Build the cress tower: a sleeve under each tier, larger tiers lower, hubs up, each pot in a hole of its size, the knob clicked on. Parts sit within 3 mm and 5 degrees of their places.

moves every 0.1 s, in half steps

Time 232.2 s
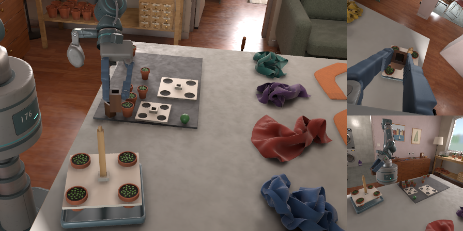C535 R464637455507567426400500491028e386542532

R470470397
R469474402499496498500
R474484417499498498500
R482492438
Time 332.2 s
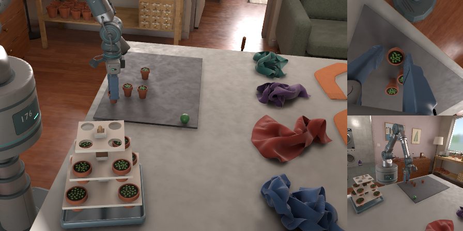C535 R451699568498600507477493597050e405552556

hold
R498498496500500500477
hold
hold
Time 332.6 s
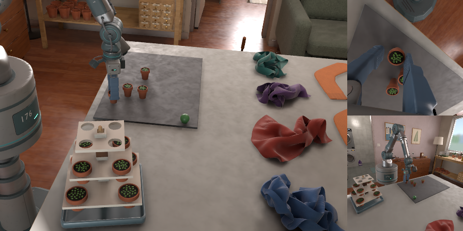C535 R451699567498600507477493597044e405552556

hold
hold
hold
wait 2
R496476491
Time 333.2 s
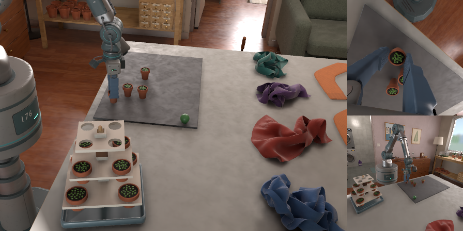C535 R451699567498600507477493597037e405552556

R497454479500502500500
R498436453501504497500
R497434424500508500500
R499434403500508500500
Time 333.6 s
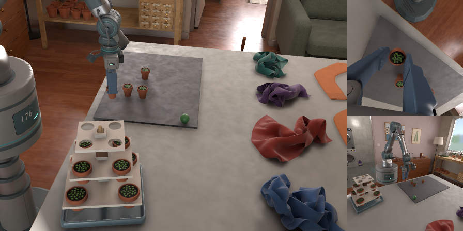C535 R451690561499600507479493598037e397546550

R499436399498510501500
R498438397498510501500
R498440397498510501500
R499440394498510501500
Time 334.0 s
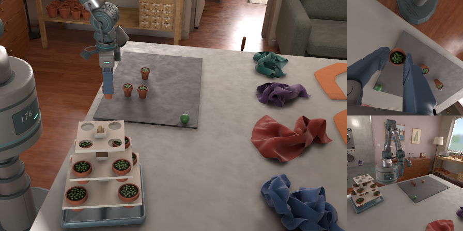C535 R451676539500600508487492599037e388542542

R499442394498512501500
R499442394498512501500
R499444394498510501500
R499444394498510501500
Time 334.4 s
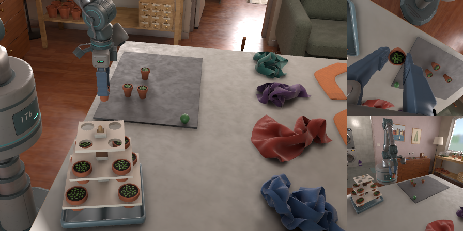C535 R451665518500600508494492600037e382540535

R498446393498512501500
R500446392498512501500
R498446393498512501500
R499448394498510501500
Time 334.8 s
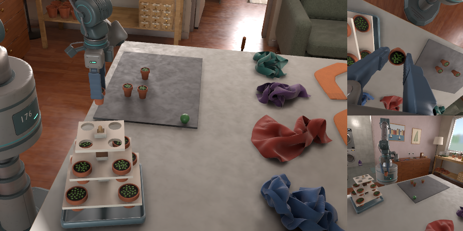C535 R452654496501600508502492600037e380540529

R499450394498510501500
R500452392498510501500
R499454390498510501500
R500458392498510501500
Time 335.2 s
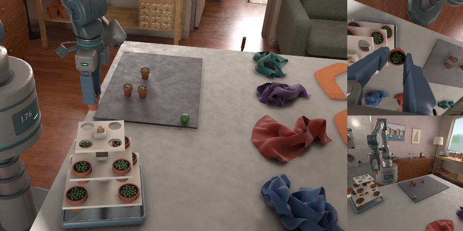C535 R452645474501600508509492599037e381543520

R500464396498508501500
R499478412498506501500
R498492435498504501500
R498498468497504499500
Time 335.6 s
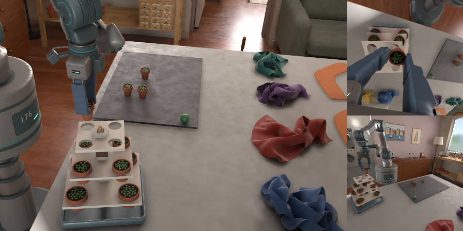C535 R452640457501600508514492599037e384547511

R498498492
hold
hold
hold
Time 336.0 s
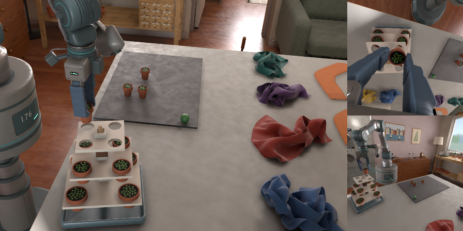C535 R452640454501600507515493599037e384547511

hold
hold
R501496506
hold
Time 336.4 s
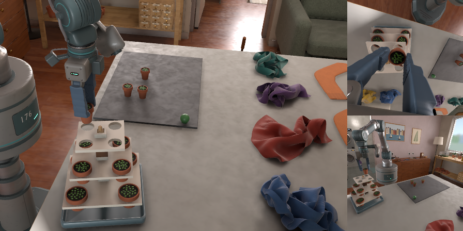C535 R452640454501600507515493599037e384547511

hold
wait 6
R497516504
R497536504
R497550504
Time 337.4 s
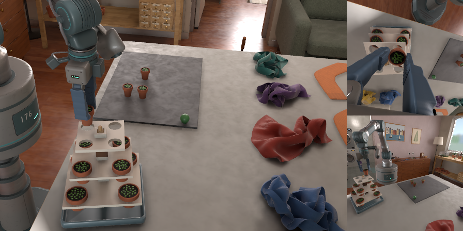C535 R452644455501600507515493599037e385548510

R499546503
R499534503
R497522504
R497508504
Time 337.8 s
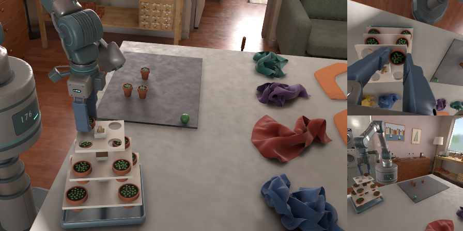C535 R452652455501600507515493599037e387550509

hold
R499496503
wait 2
R499496503500500500512
hold
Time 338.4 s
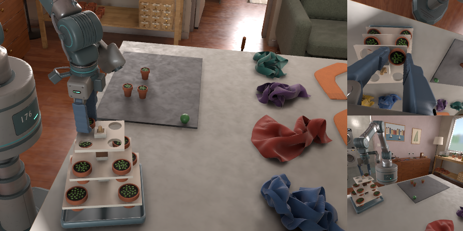C535 R452652455501600507515493599041e387550509

hold
hold
R498486505
R499464507
